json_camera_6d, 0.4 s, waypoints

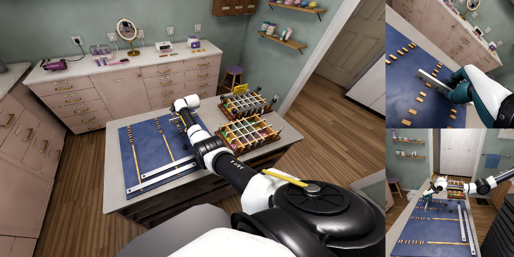R -62 -79 910, -1 63 78, -40 -72 57, 1, tips 15 38 124, 25 54 126, 6 55 125, -10 40 61, -21 40 55. Base. Head -26 48. Camera 674, 0 -67 -75
{"arm": {"position": [-0.062, -0.079, 0.910], "rotation": [-0.916, 0.305, -0.262, -0.402, -0.717, 0.569], "gripper": 0.001, "thumb": [0.015, 0.038, 0.124], "index": [0.025, 0.054, 0.126], "middle": [0.006, 0.055, 0.125], "ring": [-0.010, 0.040, 0.061], "little": [-0.021, 0.040, 0.055]}, "base": [0.000, 0.000, 0.000], "head": [-0.452, 0.838]}

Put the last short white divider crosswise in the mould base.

{"arm": {"position": [-0.061, -0.089, 0.898], "rotation": [-0.915, 0.306, -0.263, -0.403, -0.717, 0.569], "gripper": 0.000, "thumb": [0.017, 0.054, 0.118], "index": [0.022, 0.044, 0.123], "middle": [0.005, 0.048, 0.122], "ring": [-0.010, 0.041, 0.057], "little": [-0.021, 0.041, 0.052]}, "base": [0.000, 0.000, -0.001], "head": [-0.452, 0.838]}
